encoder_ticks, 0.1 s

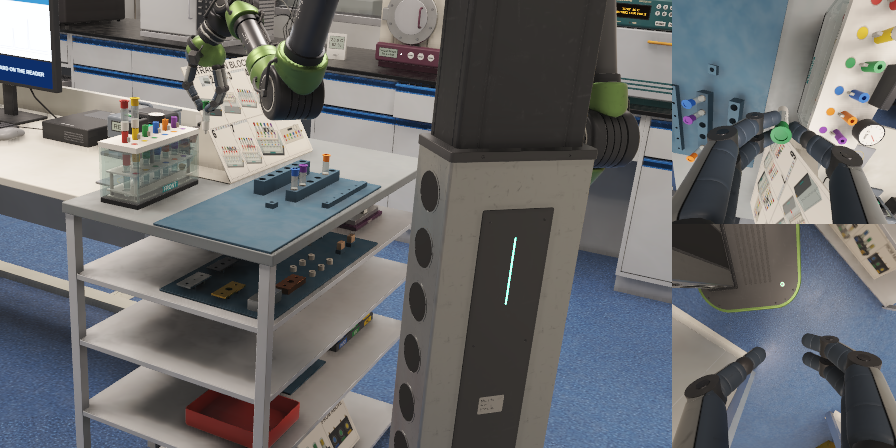R joints 1 -26 85 -1 -99 -1, 151 -223 713, 0 0 -100, 100 0 0, 39, tips 0 -29 145, 12 28 147, -12 28 147. L joints 7 22 97 -28 -89 -139, 610 342 1070, 0 -1 -100, 57 82 -1, 7, tips 0 12 146, 12 -12 147, -12 -11 147. Torso joints 758. Base. Camera -1176 649 1435, 89 -32 -33, -31 -95 7
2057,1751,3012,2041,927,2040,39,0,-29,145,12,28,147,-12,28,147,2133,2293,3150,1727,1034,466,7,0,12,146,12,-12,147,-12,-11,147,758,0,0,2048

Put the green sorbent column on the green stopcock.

2056,1751,3012,2041,927,2041,40,0,-29,146,12,28,147,-12,28,147,2213,2325,3132,1762,1052,399,0,0,9,144,12,-9,146,-12,-8,146,758,0,0,2048
